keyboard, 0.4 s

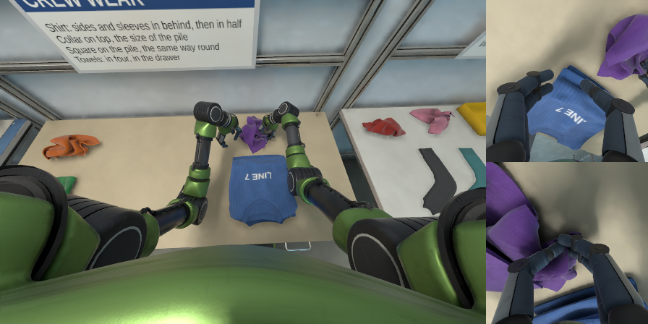R 143 784 570, 0 100 0, 92 0 -39, 0, tips 0 -13 141, 12 -5 143, -12 5 146. L -61 643 440, 0 100 0, 84 0 54, 41, tips 0 29 146, 12 -28 146, -12 -29 146. Base. Head 3 63. Camera 1605, 0 89 45, 100 0 0

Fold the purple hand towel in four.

R> d12 r30 s2 e1 thumb 0 0 1 index 0 1 1
